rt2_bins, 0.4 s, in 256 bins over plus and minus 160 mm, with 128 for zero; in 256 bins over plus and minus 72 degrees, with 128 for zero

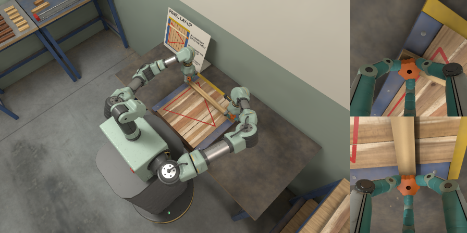R 588 -127 934, -1 0 -100, 83 -56 0, 26, tips 0 -21 145, 18 10 145, -18 10 146. L 586 279 933, -1 0 -100, 85 -53 0, 26, tips 0 22 145, 16 -12 145, -21 -8 145. Base. Camera -33 -446 2163, 26 40 -88, 76 -65 -8

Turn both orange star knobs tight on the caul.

0 128 128 128 128 128 128 235 128 128 128 129 129 128 128 127 127 127 128 129 128 128 128 235 128 128 128 129 130 128 129 125 127 128 128 128
